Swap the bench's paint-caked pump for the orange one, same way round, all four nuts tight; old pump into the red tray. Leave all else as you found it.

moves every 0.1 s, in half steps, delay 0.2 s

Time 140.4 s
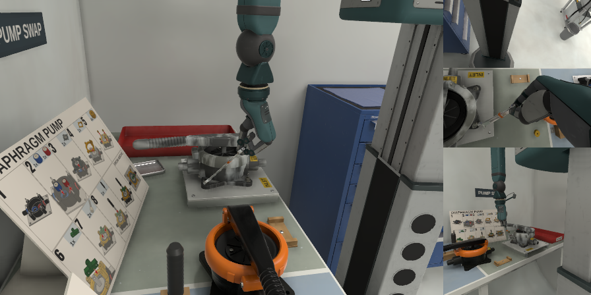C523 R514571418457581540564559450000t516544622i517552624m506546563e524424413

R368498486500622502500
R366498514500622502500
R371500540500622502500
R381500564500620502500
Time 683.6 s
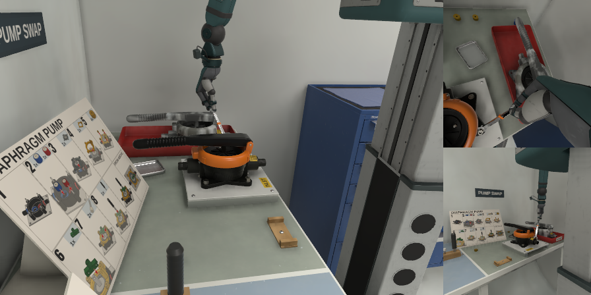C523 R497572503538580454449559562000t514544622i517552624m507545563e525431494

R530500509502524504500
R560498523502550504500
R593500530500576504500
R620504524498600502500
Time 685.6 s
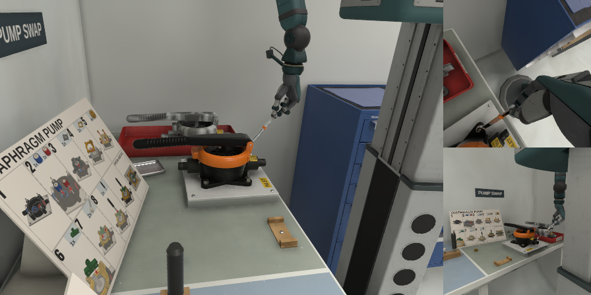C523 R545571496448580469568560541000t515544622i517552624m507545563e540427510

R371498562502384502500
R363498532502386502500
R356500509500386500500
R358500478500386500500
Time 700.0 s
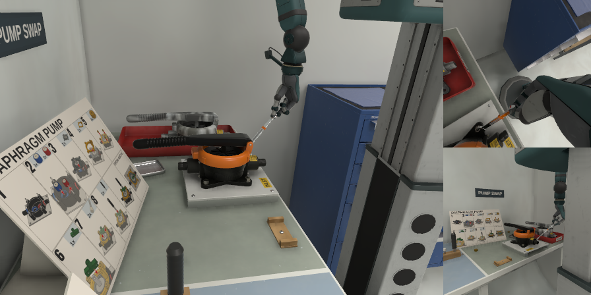C523 R546572493447580472570560538000t514544622i517552624m507545563e540427511

R367496560502386500500
R359500532500386500500
R356500505500386500500
R359502472500386502500
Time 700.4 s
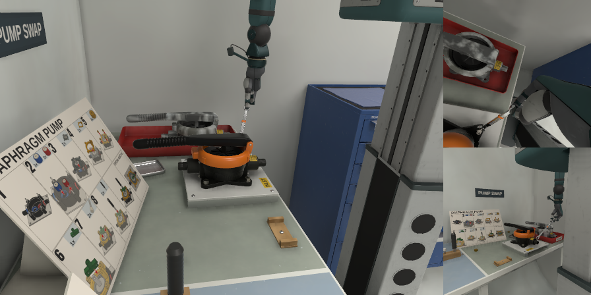C523 R522571512490580441514560578000t514544622i517552624m507545563e540425509

R369502444500388502500
R409500444500416502500
R461500467500460502500
R494500490500490502500
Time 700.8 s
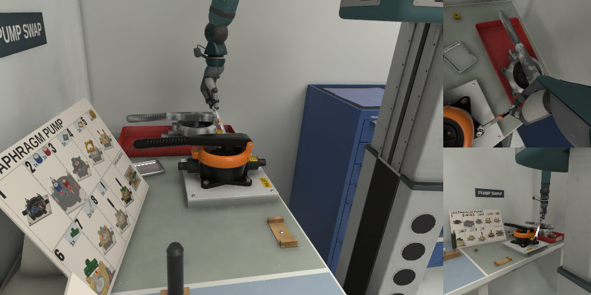C523 R496572506536579451453561564000t514544622i517552624m507545563e527432497

hold
Rt505523489i506470481
hold
R502502498
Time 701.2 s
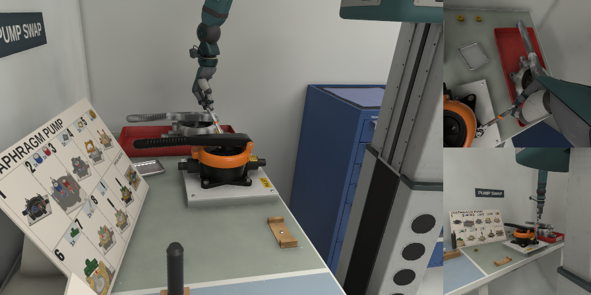C523 R494572504540580455447560560000t514544622i517552624m507545563e524433493

R512506496
R524510490500500502500
R524514488
R516514492500502500500
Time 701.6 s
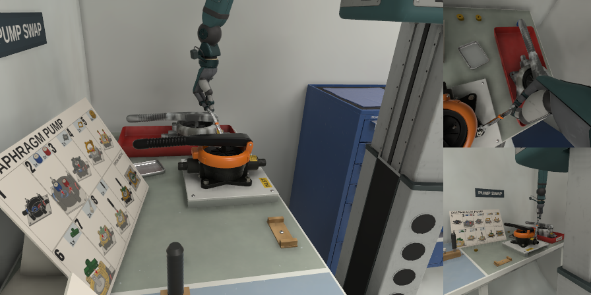C523 R495573503540580455447560560000t514544622i517552624m507545563e524433493

R518508502500510502500
R530500511502524504500
R562496527502552506500
R597496532502580506500
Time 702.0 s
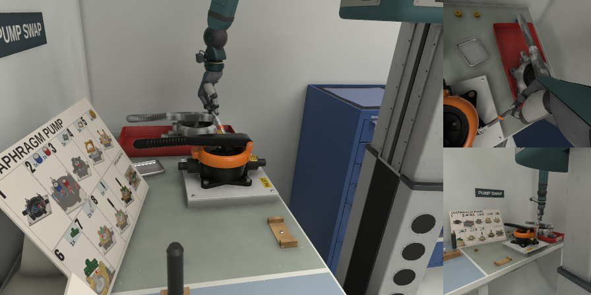C523 R499575503536581454449559563000t514544622i517552624m507545563e524433494

R623502528498602504500
R630506508496612500500
R632508482494616500500
R623508456494616500500
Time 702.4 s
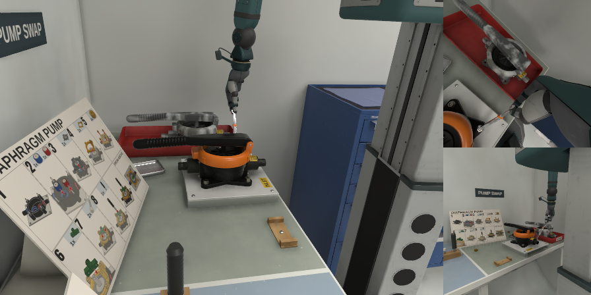C523 R514574508508582444483557580000t514544622i517552624m507545563e533428503

R609506432494616500500
R588504408496616500500
R566506397496612502500
R544506395496602502500
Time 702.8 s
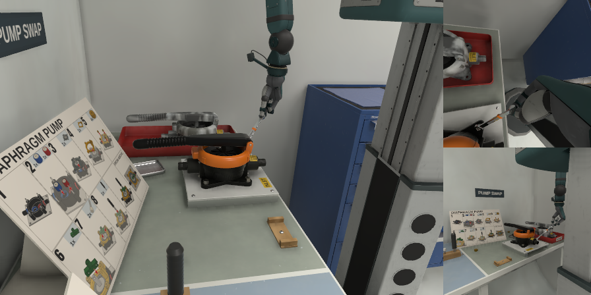C523 R540575499457580458554560559000t514544623i517552624m507545563e540428511

R523500432498564500500
R512496480498522500500
R512488508500500500500
R514478520498492498500
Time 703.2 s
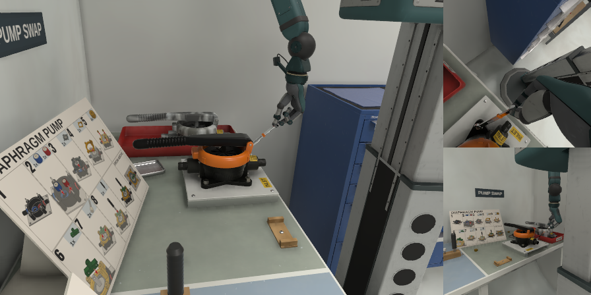C523 R547575483440579488576561519000t514544623i517552624m507545563e530436502

R495478558498460496500
R468488603498422496500
R438494623498398498500
R410496614500390498500
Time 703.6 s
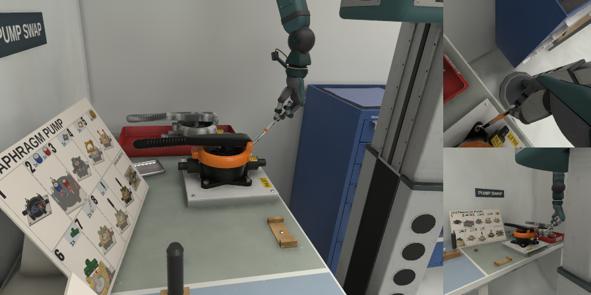C523 R547572491444580476573560533000t514544623i517552624m507545563e536430508

R384498588500386500500
R365498558502384500500
R355500531500384500500
R356500501500386500500
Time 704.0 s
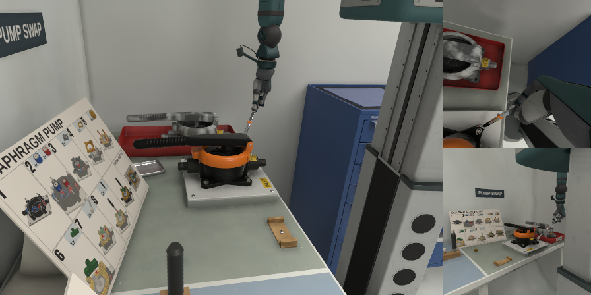C523 R529572511479580443528560575000t514544623i517552624m507545563e542424511

R361500470500386502500
R371502442500388502500
R413502446500420502500
R463500471500464502500
